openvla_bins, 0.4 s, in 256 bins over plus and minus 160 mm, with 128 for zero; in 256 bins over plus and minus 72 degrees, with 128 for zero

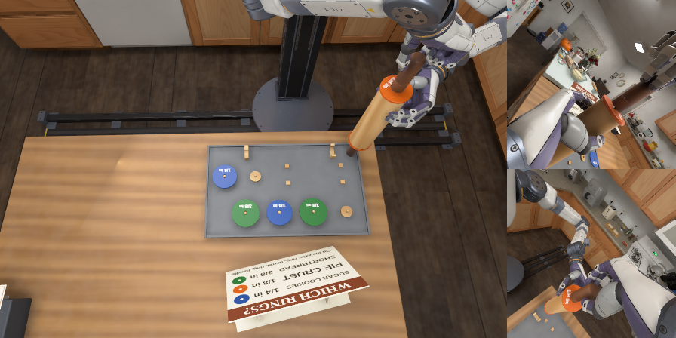R 292 -195 563, 1 35 94, 93 -35 12, 27, tips 15 25 124, 24 67 125, 6 68 125, -10 40 66, -21 40 59. L 298 -147 689, -98 19 -6, -20 -91 35, 52, tips 16 -14 124, 24 -82 126, 7 -82 125, -10 -43 56, -22 -42 51. Base. Camera 880, 0 -35 -94

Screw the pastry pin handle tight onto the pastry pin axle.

128 128 128 128 128 128 60 128 127 128 127 128 128 129 128 128 128 128 128 128 128 128 128 128 128 128 128 128 101 128 128 128 128 128 128 128 128 128 128 128 128 128 128 128 128 128 128
